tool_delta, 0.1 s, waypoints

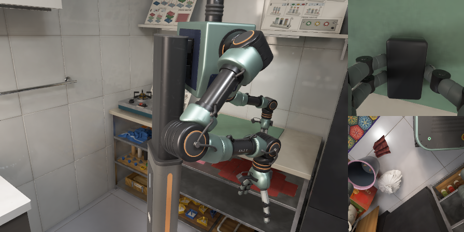R 313 578 710, 0 100 0, -27 0 96, 126, tips 0 -75 146, 12 74 147, -12 74 147. L 571 629 1361, 0 100 0, 33 0 94, 38, tips 0 27 145, 12 -28 146, -12 -28 146. Base. Camera 1446, 2 34 94, 100 -5 0

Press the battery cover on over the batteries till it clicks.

R500500500500500500500i500500500m500500500 L499500499500499499485t500475491i500520494m500521494 B500499499
